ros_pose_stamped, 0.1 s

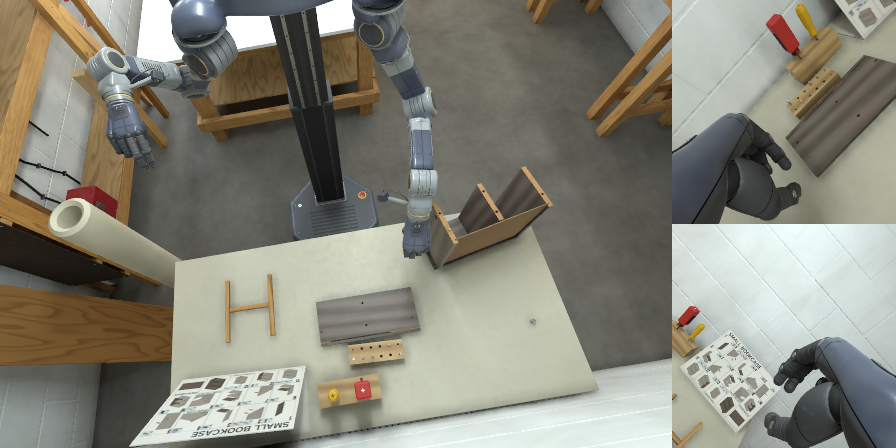R 298 -412 1335, 52 -1 -86, 82 27 50, 30, tips 15 24 124, 23 69 125, 6 69 126, -10 40 66, -21 39 59. L 531 222 1013, -1 -1 -100, -97 24 0, 7, tips 15 -31 124, 15 -62 125, 7 -43 74, -10 -40 66, -22 -39 60. Base. Camera 861 37 2031, -40 -2 -91, 14 99 -8
right_pose: {position: {x: 0.2980, y: -0.4116, z: 1.3345}, orientation: {x: 0.581, y: 0.768, z: 0.160, w: 0.216}}
right_gripper: {position: 0.0297}
right_thumb: {thumb_x: 0.0151, thumb_y: 0.0245, thumb_z: 0.1244}
right_index: {index_x: 0.0234, index_y: 0.0692, index_z: 0.1254}
right_middle: {middle_x: 0.0062, middle_y: 0.0691, middle_z: 0.1255}
right_ring: {ring_x: -0.0099, ring_y: 0.0398, ring_z: 0.0657}
right_little: {little_x: -0.0213, little_y: 0.0388, little_z: 0.0595}
left_pose: {position: {x: 0.5313, y: 0.2217, z: 1.0129}, orientation: {x: 0.615, y: -0.788, z: 0.000, w: 0.004}}
left_gripper: {position: 0.0067}
left_thumb: {thumb_x: 0.0152, thumb_y: -0.0310, thumb_z: 0.1244}
left_index: {index_x: 0.0154, index_y: -0.0620, index_z: 0.1255}
left_middle: {middle_x: 0.0066, middle_y: -0.0433, middle_z: 0.0742}
left_ring: {ring_x: -0.0099, ring_y: -0.0402, ring_z: 0.0658}
left_little: {little_x: -0.0217, little_y: -0.0393, little_z: 0.0596}
base: {forward: 0.0000, left: 0.0000, turn_left: 0.000}

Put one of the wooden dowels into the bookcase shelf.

right_pose: {position: {x: 0.2974, y: -0.4115, z: 1.3339}, orientation: {x: 0.581, y: 0.768, z: 0.159, w: 0.216}}
right_gripper: {position: 0.0301}
right_thumb: {thumb_x: 0.0151, thumb_y: 0.0246, thumb_z: 0.1244}
right_middle: {middle_x: 0.0062, middle_y: 0.0692, middle_z: 0.1255}
right_ring: {ring_x: -0.0099, ring_y: 0.0399, ring_z: 0.0658}
right_little: {little_x: -0.0211, little_y: 0.0390, little_z: 0.0586}
left_pose: {position: {x: 0.5224, y: 0.1792, z: 0.9843}, orientation: {x: 0.551, y: -0.834, z: 0.001, w: 0.003}}
left_gripper: {position: 0.0072}
left_thumb: {thumb_x: 0.0150, thumb_y: -0.0310, thumb_z: 0.1243}
left_index: {index_x: 0.0150, index_y: -0.0619, index_z: 0.1256}
left_middle: {middle_x: 0.0065, middle_y: -0.0431, middle_z: 0.0738}
left_ring: {ring_x: -0.0099, ring_y: -0.0402, ring_z: 0.0659}
left_little: {little_x: -0.0210, little_y: -0.0393, little_z: 0.0590}
base: {forward: 0.0001, left: 0.0000, turn_left: 0.000}
